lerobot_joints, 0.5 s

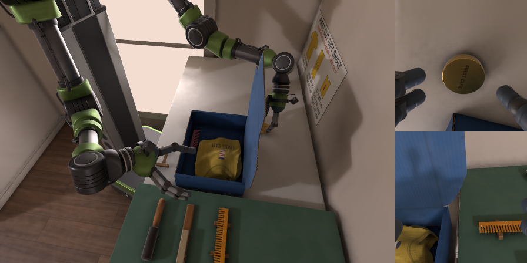R joints 35 7 103 79 -104 31, 594 -315 211, 87 37 -34, 39 -92 0, 117, tips 0 -67 146, 12 66 147, -12 66 147. L joints -2 39 52 38 -75 123, 699 119 48, -13 -8 -99, 54 -84 0, 69, tips 0 44 146, 12 -42 147, -12 -43 146. Torso joints 629. Base. Camera 773 -562 730, -33 56 -76, 87 49 -2
{"right_j1.pos": 34.9, "right_j2.pos": 7.5, "right_j3.pos": 103.0, "right_j4.pos": 78.9, "right_j5.pos": -103.9, "right_j6.pos": 30.7, "right_grip.pos": 92, "right_thumb_x.pos": 0.0, "right_thumb_y.pos": -67.5, "right_thumb_z.pos": 145.5, "right_index_x.pos": 11.5, "right_index_y.pos": 66.1, "right_index_z.pos": 147.1, "right_middle_x.pos": -11.5, "right_middle_y.pos": 66.3, "right_middle_z.pos": 146.5, "left_j1.pos": -2.2, "left_j2.pos": 39.0, "left_j3.pos": 51.9, "left_j4.pos": 37.9, "left_j5.pos": -74.9, "left_j6.pos": 123.5, "left_grip.pos": 55, "left_thumb_x.pos": 0.0, "left_thumb_y.pos": 43.9, "left_thumb_z.pos": 145.6, "left_index_x.pos": 11.5, "left_index_y.pos": -42.5, "left_index_z.pos": 146.6, "left_middle_x.pos": -11.5, "left_middle_y.pos": -42.6, "left_middle_z.pos": 146.5, "t1.pos": 628.8, "forward.pos": 0.0, "left.pos": 0.0, "turn_left.pos": 0.0}

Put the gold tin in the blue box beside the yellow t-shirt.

{"right_j1.pos": 34.9, "right_j2.pos": 7.4, "right_j3.pos": 103.0, "right_j4.pos": 78.9, "right_j5.pos": -103.9, "right_j6.pos": 30.7, "right_grip.pos": 92, "right_thumb_x.pos": 0.0, "right_thumb_y.pos": -67.5, "right_thumb_z.pos": 145.6, "right_index_x.pos": 11.5, "right_index_y.pos": 66.0, "right_index_z.pos": 147.1, "right_middle_x.pos": -11.5, "right_middle_y.pos": 66.3, "right_middle_z.pos": 146.6, "left_j1.pos": -2.4, "left_j2.pos": 40.0, "left_j3.pos": 46.0, "left_j4.pos": 38.8, "left_j5.pos": -71.0, "left_j6.pos": 120.5, "left_grip.pos": 56, "left_thumb_x.pos": 0.0, "left_thumb_y.pos": 43.5, "left_thumb_z.pos": 145.6, "left_index_x.pos": 11.5, "left_index_y.pos": -42.9, "left_index_z.pos": 146.6, "left_middle_x.pos": -11.5, "left_middle_y.pos": -43.0, "left_middle_z.pos": 146.5, "t1.pos": 628.8, "forward.pos": 0.0, "left.pos": -0.1, "turn_left.pos": 0.0}
